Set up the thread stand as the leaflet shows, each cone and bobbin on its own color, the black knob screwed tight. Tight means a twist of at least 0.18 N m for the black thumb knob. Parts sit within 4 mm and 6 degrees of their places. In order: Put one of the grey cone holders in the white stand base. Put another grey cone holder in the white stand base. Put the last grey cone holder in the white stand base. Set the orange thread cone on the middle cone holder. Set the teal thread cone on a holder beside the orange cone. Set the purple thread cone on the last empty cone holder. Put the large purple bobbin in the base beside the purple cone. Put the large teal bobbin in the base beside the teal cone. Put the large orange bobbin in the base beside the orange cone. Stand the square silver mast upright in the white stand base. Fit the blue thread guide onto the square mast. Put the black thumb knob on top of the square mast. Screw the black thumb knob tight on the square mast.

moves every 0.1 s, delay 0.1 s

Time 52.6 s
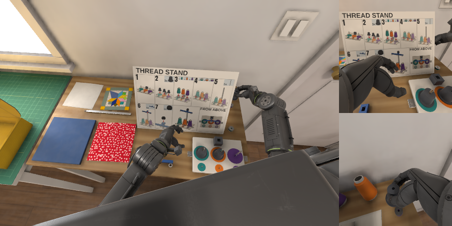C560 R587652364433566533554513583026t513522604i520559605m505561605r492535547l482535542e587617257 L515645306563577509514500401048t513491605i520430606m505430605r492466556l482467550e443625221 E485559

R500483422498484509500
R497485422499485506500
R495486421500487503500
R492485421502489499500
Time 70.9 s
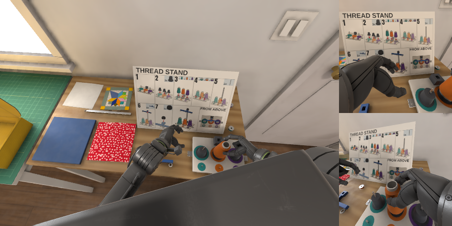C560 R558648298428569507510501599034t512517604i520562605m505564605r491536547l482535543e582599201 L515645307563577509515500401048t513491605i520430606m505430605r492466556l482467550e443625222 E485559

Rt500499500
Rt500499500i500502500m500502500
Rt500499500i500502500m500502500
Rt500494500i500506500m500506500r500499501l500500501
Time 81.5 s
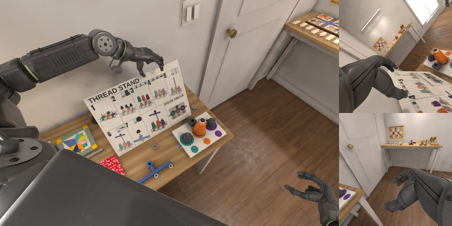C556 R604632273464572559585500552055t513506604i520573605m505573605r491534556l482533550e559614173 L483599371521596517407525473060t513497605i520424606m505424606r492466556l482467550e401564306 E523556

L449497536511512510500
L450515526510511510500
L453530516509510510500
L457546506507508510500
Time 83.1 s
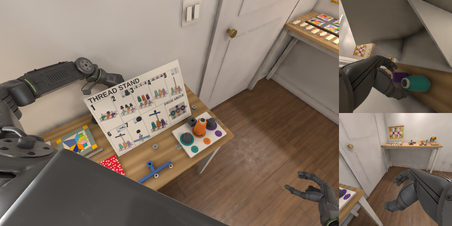C556 R604631273464572559585500552055t513506604i520573605m505573605r491534556l482533550e559614173 L445641377501594533400500501060t513497605i520424606m505424606r492466556l482467550e399572301 E523556

L500500499
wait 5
L501498498
L502498498
L502498498
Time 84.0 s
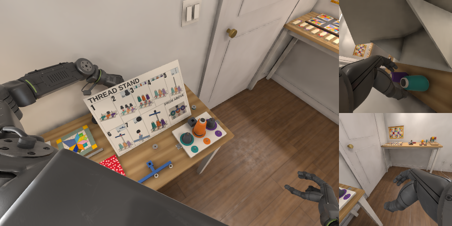C556 R604631273464572559585500552055t513506604i520573605m505573605r491534556l482533550e559614173 L444642377500594533400500501060t513497605i520424606m505424606r492466556l482467550e400572301 E523556

hold
hold
L501512501
L501524504
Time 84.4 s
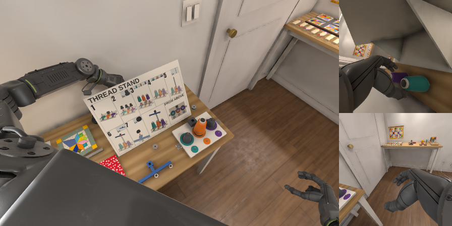C556 R604631273464572559585500552055t513506604i520573605m505573605r491534556l482533550e559614173 L445642377500594533400500501060t513497605i520424606m505424606r492466556l482467550e399572301 E523556

L501534506500501500500
L501535507t500498500i500501500m500503500
L501529506t500496500i500503500m500505500
L501521505t500496500
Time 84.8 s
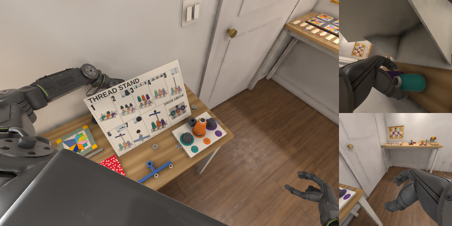C556 R604631273464572559585500552055t513506604i520573605m505573605r491534556l482533550e559614173 L445651379501594533400500502059t513496605i520425606m505425606r492466556l482467550e404578302 E523556

L501512502t500496500i500503500m500504500
Lt500501500i500499500m500500499
L500502499t500494500i500502500m500504499r500500499
Lt500499500i500501500m500502500r499500500
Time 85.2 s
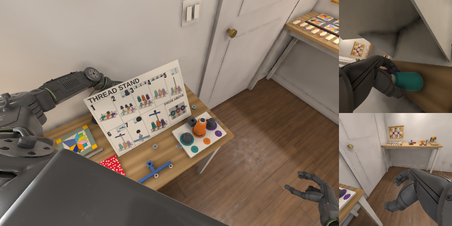C556 R604631273464572559585500552055t513506604i520573605m505573605r491534556l482533550e559614173 L445655380501594533400500502052t513493605i520427606m505429605r492466556l482467550e407582304 E523556

Lt500496500i500503500m500505501r499500500
Lt500496500i500504500m500505501r500500501
Lm500505500
Lt500496500i500504500m500506500
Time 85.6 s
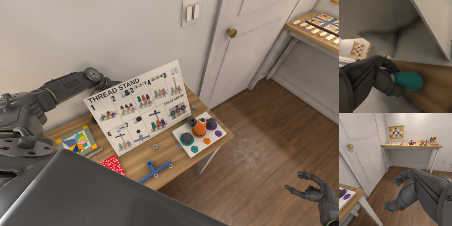C556 R604631273464572559585500552055t513506604i520573605m505573605r491534556l482533550e559614173 L445656380501594533400500502044t513489605i520431606m505435606r491467556l482467550e407582304 E523556

Lt500502500i500505500m500506500
Li500505500m500506500
Li500506499m500500499r500500499
Li500507499
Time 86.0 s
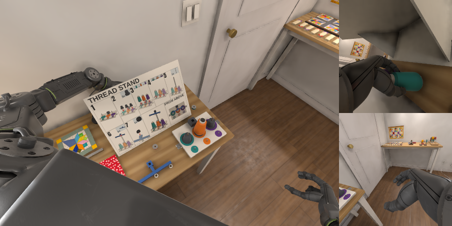C556 R604631273464572559585500552055t513506604i520573605m505573605r491534556l482533550e559614173 L445656380501594533400500502040t513491605i520437606m505440606r492466556l482467550e407582304 E523556

Li500506500
hold
Lt500492499i499501499m500503499
Lt501481497i499506498m500508498r500500498l500500498
Lt501481497i499507498m500509498l501500498
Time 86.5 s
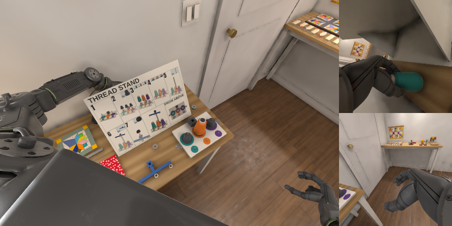C556 R604631273464572559585500552055t513506604i520573605m505573605r491534556l482533550e559614173 L445656380501594533400500502037t513489605i520441605m505439605r492466555l482467550e407582304 E523556

Li499509498r500500497
Lt501481496i499510497m500509497l501499498
Lt501480496i499510498r500500498
Lt502477495i499512497m499512496r500500498l500500498
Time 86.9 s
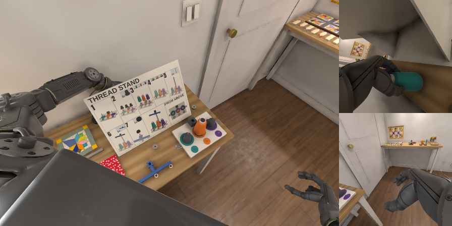C556 R604631273464572559585500552055t513506604i520573605m505573605r491534556l482533550e559614173 L445656380501594533400500502034t512488604i520441605m506440605r492467552l483467547e407582304 E523556

Lt502476495r500500498l500500498
Li498512497r500500498
Lt502475494r500500498l500500498
L500497499t503474494i498512497m500512496r500500498
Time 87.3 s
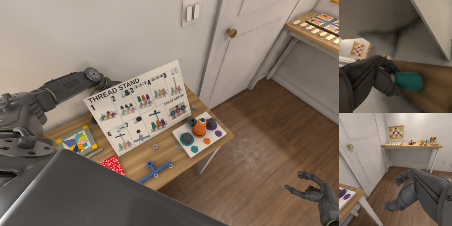C556 R604631273464572559585500552055t513506604i520573605m505573605r491534556l482533550e559614173 L445656380501594533400500502033t512488604i520442605m505441604r492467550l482466545e407582304 E523556

L500490499t503473493r500499498l500499498
L501479499i498513496
L504463499501500500500t502472493m500513496
L508448499502500500500i498514496r500499499l500499499
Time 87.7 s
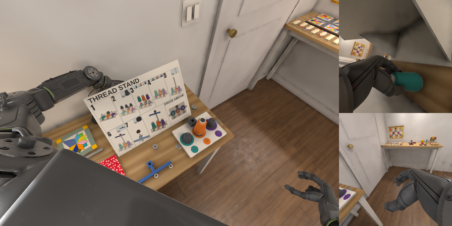C556 R604631273464572559585500552055t513506604i520573605m505573605r491534556l482533550e559614173 L445651380501594534400500502033t513487604i520442605m505441605r492466548l482466543e405580303 E523556

L514436500503499500500t502470491i499515495m499515494e481465497
L519429500504499500500
L523425500504499500500i498515496r499499500
L526423500505499500500
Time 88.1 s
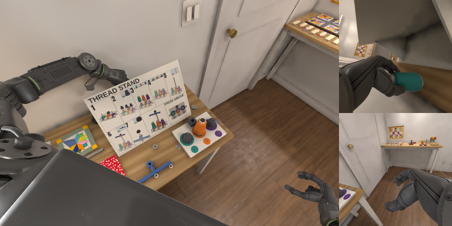C556 R604632273464572559585500552055t513506604i520573605m505573605r491534556l482533550e559614173 L450632381500593537400499501033t512487604i520442605m504441605r492465547l482465542e400570302 E523556

L527423499505499500500
L528423499505499500500
L529423498506499500500
L531425495506499500500
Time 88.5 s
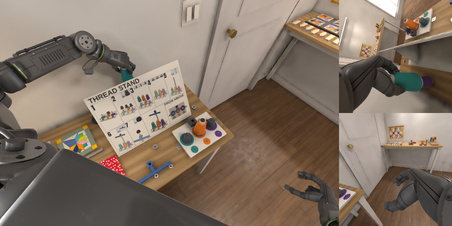C556 R604632273464572559585500552055t513506604i520573605m505573605r491534556l482533550e559614173 L458609382499591542400499500033t512487604i519442605m504441605r491464547l482465542e398563302 E523556

L536428490506500500500
L540433483505501500500
L545444474505503500500
L549457465504505500500
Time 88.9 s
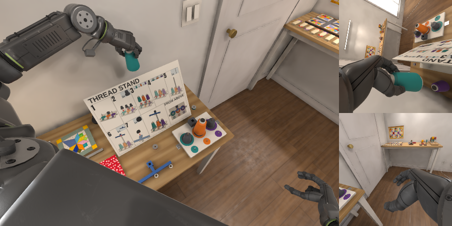C556 R604632273464572559585500552055t513506604i520573605m505573605r491534556l482533550e559614173 L468590379499589546400499500033t512487604i519442605m504441605r491464547l482465542e399560304 E523556

L552476456504506500500e508498509
L553493448503508500500e508501508
L552509444501509500500e506505506
L550520442500510501500
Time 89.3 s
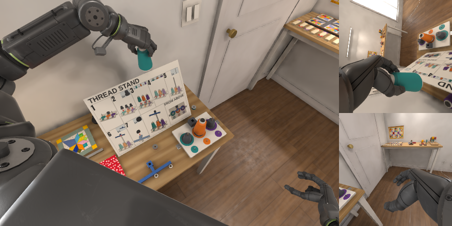C556 R603632273464572559585500552055t513506604i520573605m505573605r491534556l482533550e559613173 L483583367501587550400498506033t512487604i519442605m504441605r491464547l482465542e401560307 E523556

L548529442499512501500
L547535443498514501500
L546539446497516501500
L545542449496518501500
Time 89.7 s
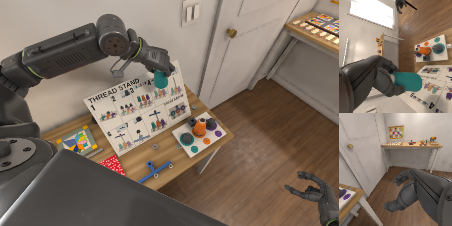C556 R604632273464572559585500552055t513506604i520573605m505573605r491534556l482533550e559614173 L498592350506587549402497518033t512487604i519442605m504441605r491464547l482465542e404564310 E523556

L543546454494521501500
L541549459493523502500
L538552466492525502500
L535552472492526502500
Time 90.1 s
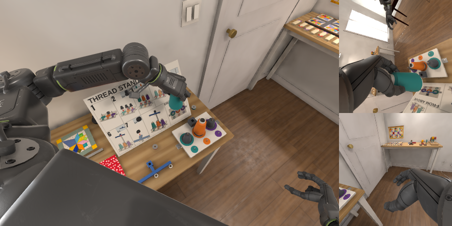C556 R603632273464572559585500552055t513506604i520573605m505573605r491534556l482533550e559614173 L511606336514590541408497539033t512487604i519442605m504441605r491464547l482465542e412573314 E523556

L531553476492525502500
L527552480493523502500
L521547484494519502500
L514538489496513501500t501470492m501515494
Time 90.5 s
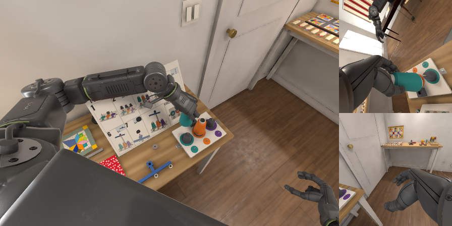C556 R603632273464572559585500552055t513506604i520573605m505573605r491534556l482533550e558614173 L521622329521593529421499561033t512487604i519442605m504441605r491464547l482465542e422582316 E523556

L508526493498508501500
L504515496499504500500
L501507497
L500503498
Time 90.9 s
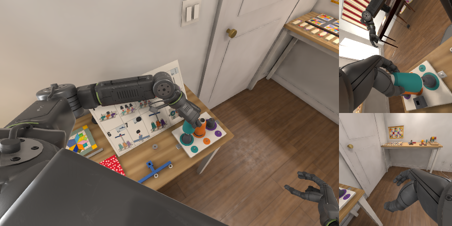C556 R603632273464572559585500552055t513506604i520573605m505573605r491534556l482533550e558614173 L524631327523594524427500568033t511488604i520443605m506441605r491464547l482465542e428587316 E523556

hold
Lt504469491i499513496
hold
hold
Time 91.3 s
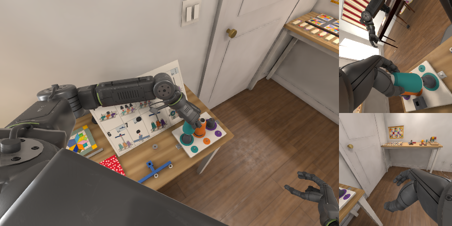C556 R603632273464572559585500552055t513506604i520573605m505573605r491534556l482533550e558614173 L524631327523594524427500569033t510488604i520443605m506441605r491464547l482465542e428587316 E523556

hold
Lt505469491
hold
L499499500
hold
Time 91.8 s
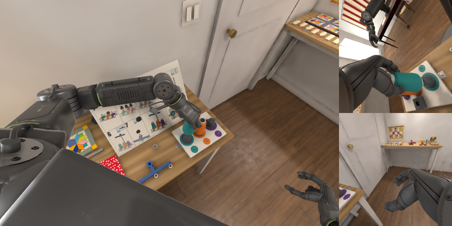C556 R603632273464572559585500552055t513506604i520573605m505573605r491534556l482533550e558614173 L524631327523594524427500568033t511488604i521443605m506441605r491464547l482465542e428587316 E523556

Lt505469491
L499500499
hold
hold
